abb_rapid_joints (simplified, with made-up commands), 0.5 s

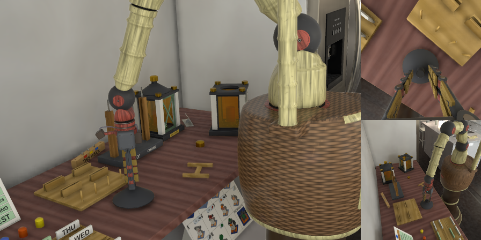R joints -30 29 44 86 0 20 166, 484 258 74, 0 0 -100, 69 -72 0, 46. Torso joints 428. Base. Camera -476 1175 697, 60 -74 -31, -79 -61 -7
MoveAbsJ [-29.6,29.1,44.3,86.3,-0.4,20.2,166.4], v10, fine, tool0;
g_MoveTo 45.8;
Set_torso [428.5];
Set_base [0.0,0.0,0.0];

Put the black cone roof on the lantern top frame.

MoveAbsJ [-29.6,29.8,44.5,85.9,-0.6,19.6,166.6], v20, fine, tool0;
g_MoveTo 9.8;
Set_base [0.1,0.1,0.0];
